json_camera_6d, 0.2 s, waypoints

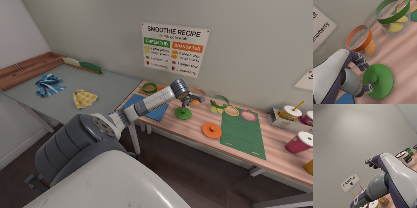R 564 241 104, 6 -69 72, 93 -22 -29, 96, tips 15 -12 123, 21 106 124, 4 106 125, -13 107 122, -28 104 102. L 175 14 733, 0 71 71, -55 59 -59, 39, tips 15 -20 124, 23 -74 126, 7 -73 125, -10 -40 66, -21 -39 59. Base. Head 48 45. Camera 599, 0 -71 -71
{"right": {"position": [0.564, 0.241, 0.104], "rotation": [-0.357, -0.690, -0.630, 0.932, -0.218, -0.289], "gripper": 0.096, "thumb": [0.015, -0.012, 0.123], "index": [0.021, 0.106, 0.124], "middle": [0.004, 0.106, 0.125], "ring": [-0.013, 0.107, 0.122], "little": [-0.028, 0.104, 0.102]}, "left": {"position": [0.175, 0.014, 0.733], "rotation": [0.837, 0.388, -0.386, -0.547, 0.593, -0.590], "gripper": 0.039, "thumb": [0.015, -0.020, 0.124], "index": [0.023, -0.074, 0.126], "middle": [0.007, -0.073, 0.125], "ring": [-0.010, -0.040, 0.066], "little": [-0.021, -0.039, 0.059]}, "base": [0.000, 0.000, 0.000], "head": [0.841, 0.787]}

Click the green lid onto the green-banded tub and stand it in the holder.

{"right": {"position": [0.564, 0.241, 0.104], "rotation": [-0.357, -0.690, -0.630, 0.932, -0.218, -0.289], "gripper": 0.096, "thumb": [0.015, -0.012, 0.123], "index": [0.021, 0.106, 0.124], "middle": [0.004, 0.106, 0.125], "ring": [-0.013, 0.107, 0.122], "little": [-0.028, 0.104, 0.102]}, "left": {"position": [0.175, 0.021, 0.739], "rotation": [0.837, 0.388, -0.386, -0.547, 0.594, -0.590], "gripper": 0.039, "thumb": [0.014, -0.020, 0.125], "index": [0.023, -0.075, 0.126], "middle": [0.007, -0.074, 0.125], "ring": [-0.010, -0.040, 0.065], "little": [-0.022, -0.039, 0.059]}, "base": [0.000, 0.000, 0.000], "head": [0.840, 0.786]}
